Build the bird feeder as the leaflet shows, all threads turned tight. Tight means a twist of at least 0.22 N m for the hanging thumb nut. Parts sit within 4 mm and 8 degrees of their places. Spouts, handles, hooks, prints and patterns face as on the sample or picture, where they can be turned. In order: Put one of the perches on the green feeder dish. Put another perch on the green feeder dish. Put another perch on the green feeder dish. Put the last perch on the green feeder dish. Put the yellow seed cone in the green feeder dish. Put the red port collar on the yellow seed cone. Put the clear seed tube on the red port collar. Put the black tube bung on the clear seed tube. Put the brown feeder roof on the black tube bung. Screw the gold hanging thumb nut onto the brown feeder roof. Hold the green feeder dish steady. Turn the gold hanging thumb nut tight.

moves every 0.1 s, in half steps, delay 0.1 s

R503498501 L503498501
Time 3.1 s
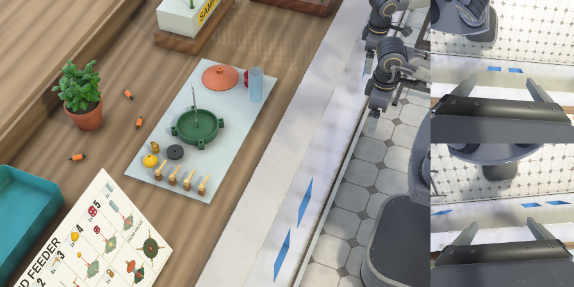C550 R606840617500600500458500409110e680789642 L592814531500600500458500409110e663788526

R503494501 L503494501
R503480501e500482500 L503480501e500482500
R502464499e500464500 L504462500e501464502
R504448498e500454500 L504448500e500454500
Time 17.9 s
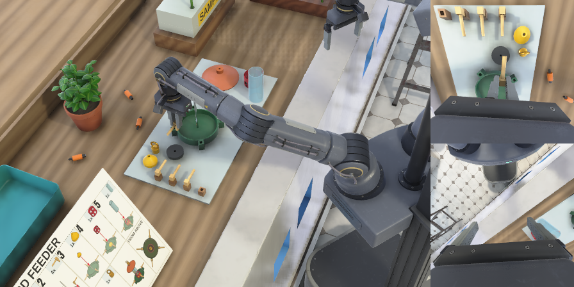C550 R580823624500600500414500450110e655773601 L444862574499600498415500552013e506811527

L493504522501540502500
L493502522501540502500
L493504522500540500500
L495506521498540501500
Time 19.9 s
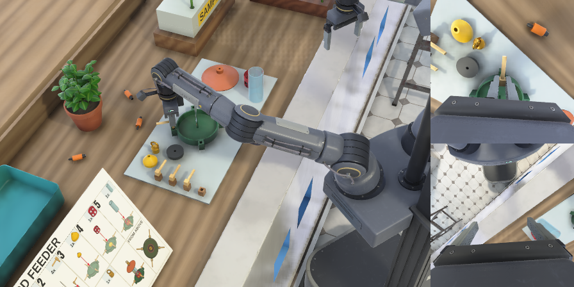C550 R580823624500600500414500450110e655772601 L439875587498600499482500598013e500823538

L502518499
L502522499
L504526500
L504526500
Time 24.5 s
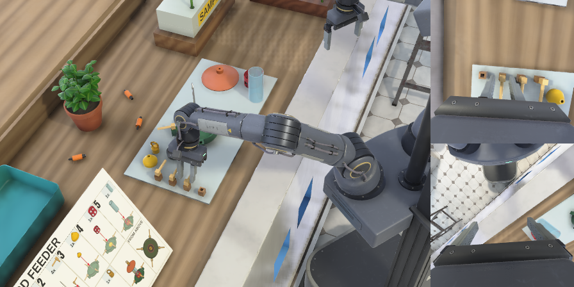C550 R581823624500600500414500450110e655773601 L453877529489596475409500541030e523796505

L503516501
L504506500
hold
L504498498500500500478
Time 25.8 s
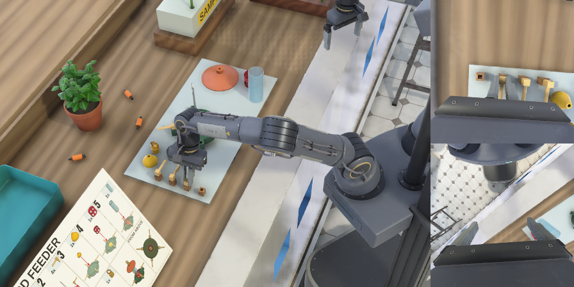C550 R580823624500600500414500450110e655773601 L453880529489596475409500541013e522797505

L504446500500494500500e510488502
L505452504500482500500e502496504
L505464504498470501500
L506478508500464500500
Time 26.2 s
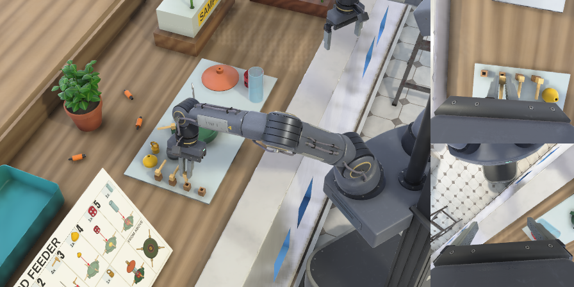C550 R581823624500600500414500450110e655772601 L453871529490596475407500536013e524795505

L508484507500462500500
L509486509500460500500
L509486509500460500500
L508488511500460500500
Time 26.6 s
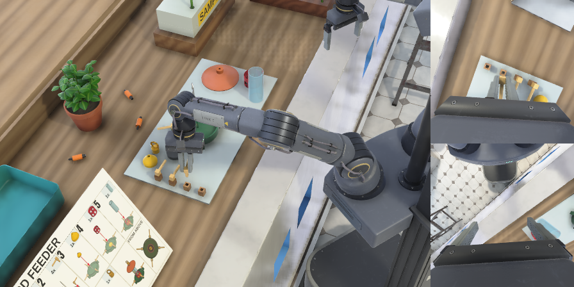C550 R580823624500600500414500450110e655772601 L454867531498596473400500506013e521796509

L508490511500460500500
L509490513500460500500
L509490513501460502500
L509492513501460502500
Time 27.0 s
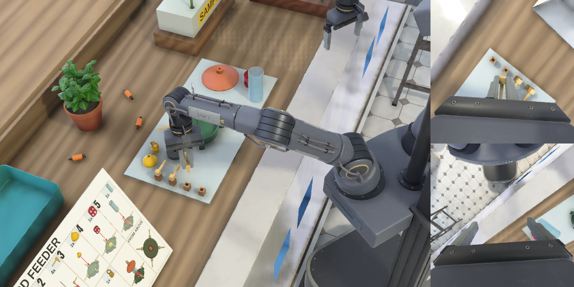C550 R580823624500600500414500450110e655772601 L455865534506596473403500477013e519797512

L510492515500460500500e487512505
L510494515500460500500
L510494515500460500500
L510494515500460500500
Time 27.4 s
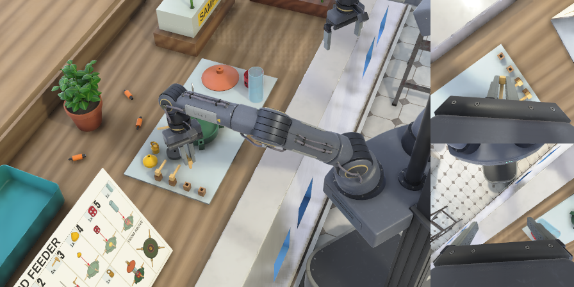C550 R580823624500600500414500449110e655772601 L457864537513596476413500450013e517799513

L508494516500460500500
L508494516501460502500
L508496516501460502500
L508496516500460500500
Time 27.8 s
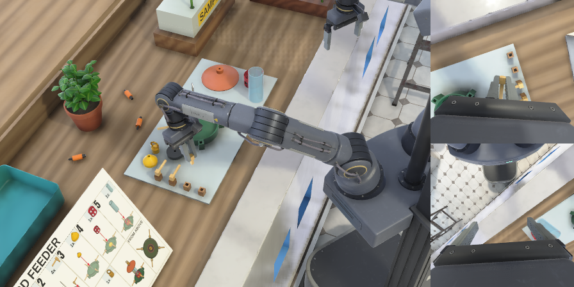C550 R580823624500600500414500450110e655772601 L458863541519596481431499428013e516799515

L509496518502460499500
L509496518502460499500
L508496516501460502500
L508496516501462502500
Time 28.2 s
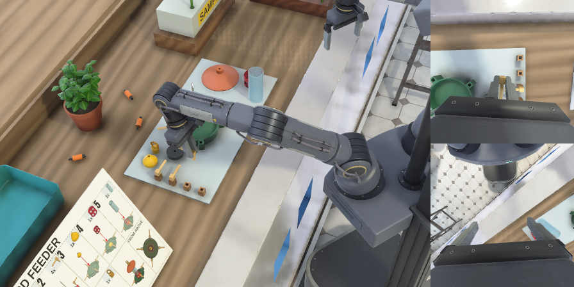C550 R580823624500600500414500450110e655772601 L459863544524596488454500411013e515800516

L507496517500460500500e497506499
L507498517500460500500e496506497
L507498517500460500500
L509498518501460502500
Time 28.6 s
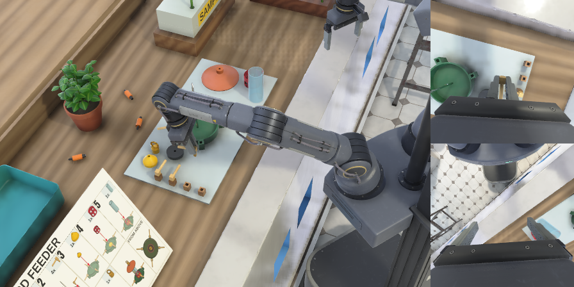C550 R580823624500600500414500450110e655772601 L460863548526596495482500402013e515800516

L509498518500460500500
L507498517500460500500
L505498518500460500500
L507498517501460502500
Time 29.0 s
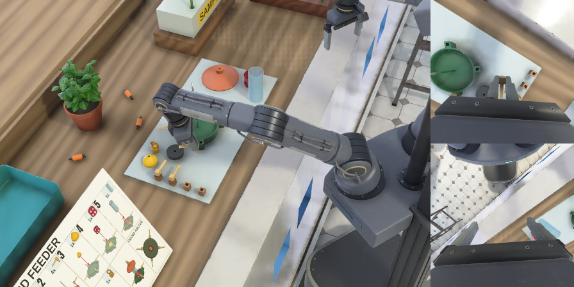C550 R580823624500600500414500450110e655772601 L461863552526596502510500401013e516799516

L507498517501460502500
L507498517501460502500
L507498517500460500500
L507498517500462500500
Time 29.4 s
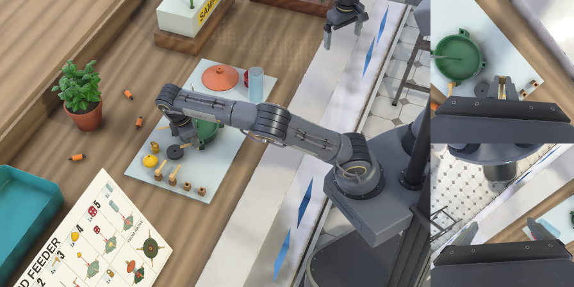C550 R581823624500600500414500450110e655772601 L461863555524597509535500406013e518797516

L504498516500462500500
L505500518500460500500e509494495
L504498516501460502500
L506500515501460502500
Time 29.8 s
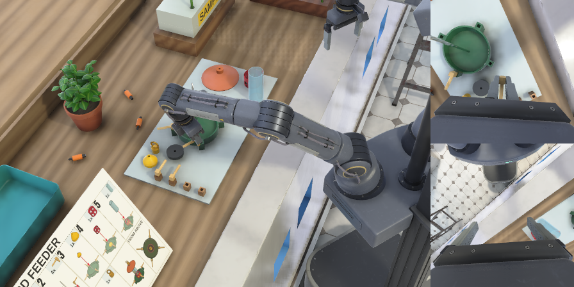C550 R580823624500600500414500450110e655772601 L462863558521597515560500420013e520795516

L506500515500460500500
L507500517500460500500
L504500516500460500500
L504500516500460500500
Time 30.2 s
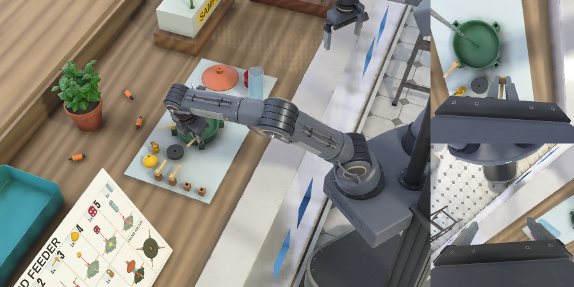C550 R580823624500600500414500449110e655772601 L463863562515597521582500443013e524792516

L504500516498460501500
L505502513499460503500
L505502513501460502500
L505502513500460500500
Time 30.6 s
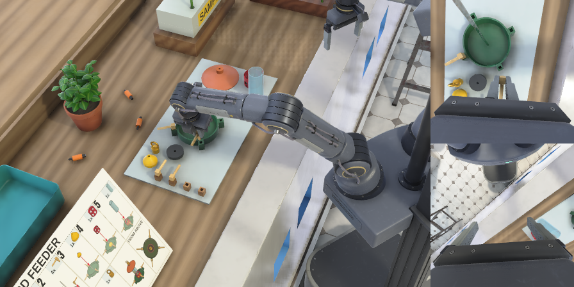C550 R580823624500600500414500450110e655772601 L463864566508597524595500469013e527789517

L503504514500460500500
L503506514500460500500
L505508513500460500500
L505512513500462500500e504496500
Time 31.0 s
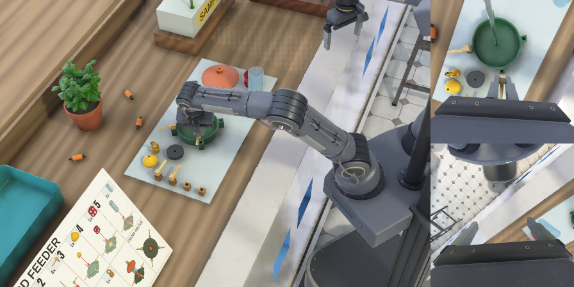C550 R580823624500600500414500450110e655772601 L463865568502597525600500494013e529787518

L504518512500466500500
L504526507500478500500
L503528505499490503500
L503518501
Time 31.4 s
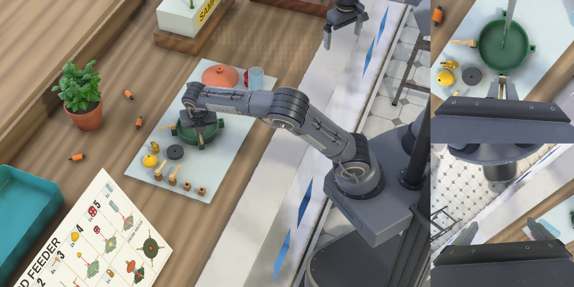C550 R580823624500600500414500450110e655772601 L463869571496597525599499517013e529787518

L504504498500500500500
L504498498
hold
hold
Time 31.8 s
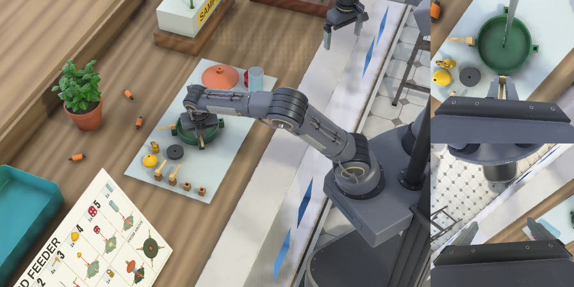C550 R580823624500600500414500450110e655772601 L463872571496597524598500518013e528787518

L502500499501500502500
L501504497
L503508496
L504512498
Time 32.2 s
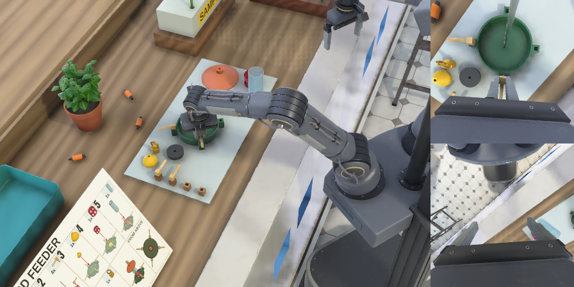C550 R581823624500600500414500450110e655772601 L463873571495597525598500518013e528787518

L503516501
L503518501
L504522498
L504524500
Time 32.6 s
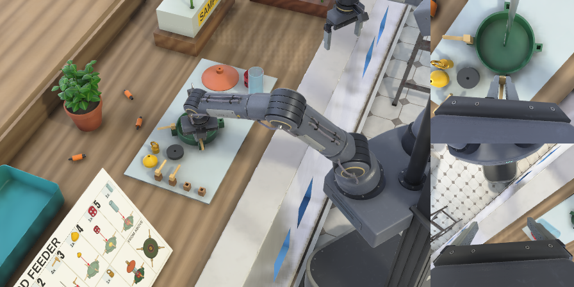C550 R581823624500600500414500449110e655772601 L463876571495597525598501518013e527788518

L503524501
L503520501
L504514500
hold
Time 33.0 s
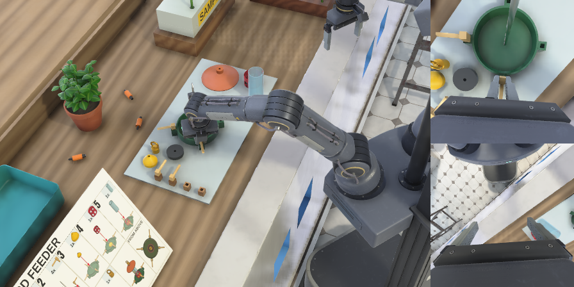C550 R581823624500600500414500449110e655772601 L463880571495597525598501518013e526789519

hold
L504504500
L503500501502500499517
hold
hold
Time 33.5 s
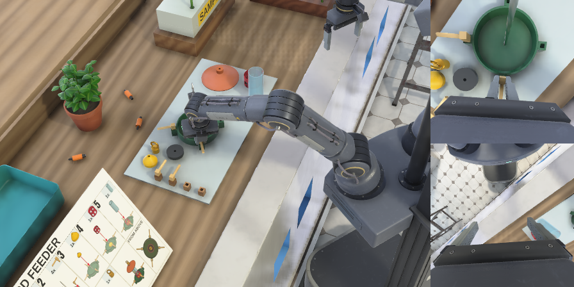C550 R580823624500600500414500450110e655772601 L463880571495597525598501518013e526789519

L504498498
L504492498
L504482498
L502468499
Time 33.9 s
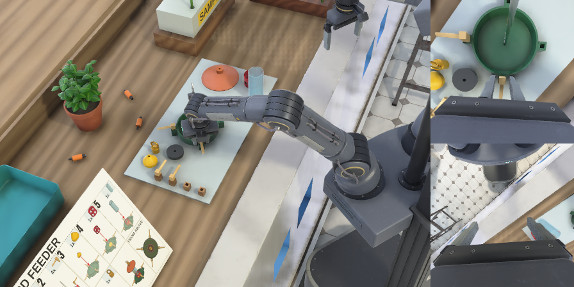C550 R581823624500600500414500450110e655772601 L463879571495597525598500518030e526788519

L499452494497504499500
L493442483495510498500
L482446462491518500500
L472460443488528499500
